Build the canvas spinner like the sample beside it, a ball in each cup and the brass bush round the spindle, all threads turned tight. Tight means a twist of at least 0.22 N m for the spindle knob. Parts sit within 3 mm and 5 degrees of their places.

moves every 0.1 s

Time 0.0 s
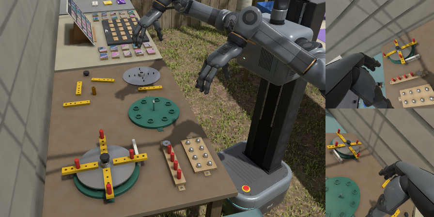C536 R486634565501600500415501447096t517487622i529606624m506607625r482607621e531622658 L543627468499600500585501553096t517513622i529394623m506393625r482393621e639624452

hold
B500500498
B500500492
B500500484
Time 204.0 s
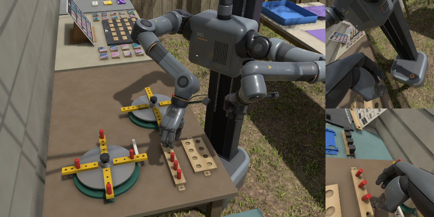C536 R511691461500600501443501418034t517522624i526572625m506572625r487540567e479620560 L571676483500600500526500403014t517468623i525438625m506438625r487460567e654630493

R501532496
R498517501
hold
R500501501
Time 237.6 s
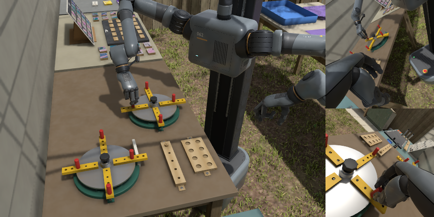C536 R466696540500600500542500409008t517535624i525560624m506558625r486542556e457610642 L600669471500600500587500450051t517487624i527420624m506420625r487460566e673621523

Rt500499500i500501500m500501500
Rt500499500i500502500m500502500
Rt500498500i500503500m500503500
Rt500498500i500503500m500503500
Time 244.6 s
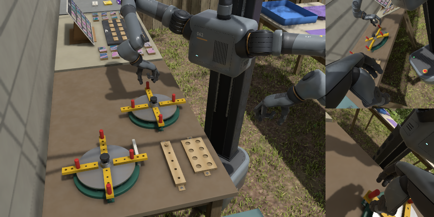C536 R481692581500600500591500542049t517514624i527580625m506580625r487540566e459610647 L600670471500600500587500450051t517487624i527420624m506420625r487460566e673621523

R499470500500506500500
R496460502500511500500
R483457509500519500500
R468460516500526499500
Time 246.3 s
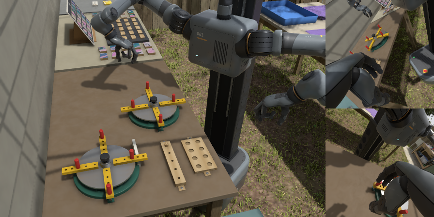C536 R455670593500600500600500491050t517514624i527580625m506580625r487540567e473608666 L600670471500600500587500450051t517487624i527420624m506420625r487460566e673621523

done
